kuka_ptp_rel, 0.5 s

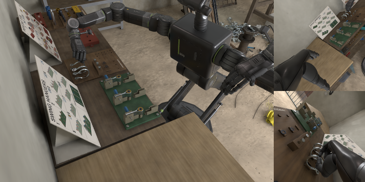R joints 106 72 -98 68 146 -72 -103, 550 -427 56, 36 20 -91, 9 96 25, 0, tips 18 37 106, 19 53 108, 6 43 65, -10 40 58, -21 40 53. L joints 128 80 -55 108 114 -109 12, 326 365 311, 0 0 -100, -87 49 0, 96, tips 15 12 123, 21 -106 124, 4 -106 125, -13 -107 122, -28 -104 102. Torso joints 170. Base. Camera 999 546 861, -48 -52 -71, -75 67 2

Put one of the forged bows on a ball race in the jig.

R: PTP_REL {A1 5.02, A2 1.67, A3 3.31, A4 4.74, A5 -3.14, A6 -2.15, A7 8.36}
R: GRIP(0.1)
R: SET_middle({middle_x 0.0, middle_y 1.0, middle_z -1.5})
R: SET_ring({ring_x -0.9, ring_y 0.7, ring_z -0.3})
R: SET_little({little_x -0.5, little_y 1.2, little_z -1.2})
